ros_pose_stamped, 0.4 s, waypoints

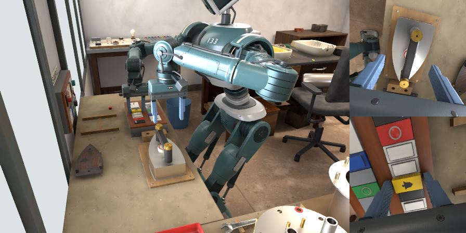R 415 -92 56, 2 0 -100, 99 -10 2, 53. L 399 297 195, 0 0 -100, 99 -11 0, 75. Base. Camera 649 979 560, -33 -83 -45, -93 37 0
right_pose: {position: {x: 0.4150, y: -0.0921, z: 0.0558}, orientation: {x: 0.742, y: 0.670, z: 0.005, w: 0.008}}
right_gripper: {position: 0.0527}
left_pose: {position: {x: 0.3993, y: 0.2968, z: 0.1951}, orientation: {x: -0.746, y: -0.666, z: -0.002, w: 0.001}}
left_gripper: {position: 0.0747}
base: {forward: 0.0000, left: 0.0000, turn_left: 0.000}

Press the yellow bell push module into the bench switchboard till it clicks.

right_pose: {position: {x: 0.4146, y: -0.0931, z: 0.0740}, orientation: {x: 0.742, y: 0.670, z: 0.006, w: 0.008}}
left_pose: {position: {x: 0.3996, y: 0.2965, z: 0.1952}, orientation: {x: -0.746, y: -0.666, z: -0.002, w: 0.001}}
base: {forward: 0.0001, left: -0.0001, turn_left: 0.000}
